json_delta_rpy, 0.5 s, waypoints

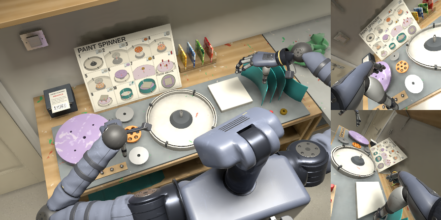R 541 -322 180, 15 20 -97, 57 78 25, 96, tips 15 -12 123, 21 106 124, 4 106 125, -13 107 122, -28 104 102. L 411 254 184, 0 0 -100, -100 -3 0, 96, tips 15 12 123, 21 -106 124, 4 -106 125, -13 -107 122, -28 -104 102. Base. Camera -208 246 1199, 56 -15 -82, -30 -95 -3

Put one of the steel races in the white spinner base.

{"right": {"position": {"x": 0.2, "y": -0.1, "z": -1.5}, "rotation": {"roll": 0.1, "pitch": -0.1, "yaw": 0.0}, "thumb": {"thumb_x": -0.1, "thumb_y": 0.1, "thumb_z": 0.0}, "ring": {"ring_x": 0.0, "ring_y": -0.1, "ring_z": 0.0}}, "left": {"position": {"x": 1.3, "y": -51.9, "z": -85.9}, "rotation": {"roll": -0.1, "pitch": 0.0, "yaw": 0.2}}}
